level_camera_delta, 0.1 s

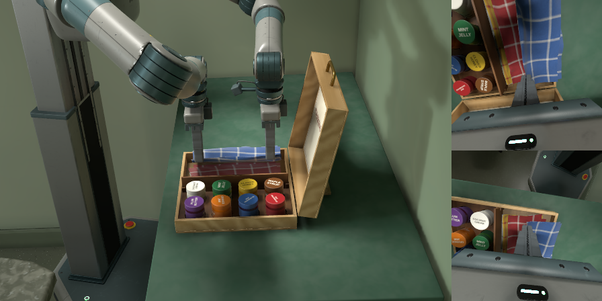R -120 875 1393, 0 100 0, 1 0 100, 2. L 75 873 1388, 0 100 0, 1 0 100, 2. Base. Camera 1751, -3 52 85, 100 5 0

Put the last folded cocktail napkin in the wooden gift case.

R500509487500500500503 L500508488500500500503 B500500500
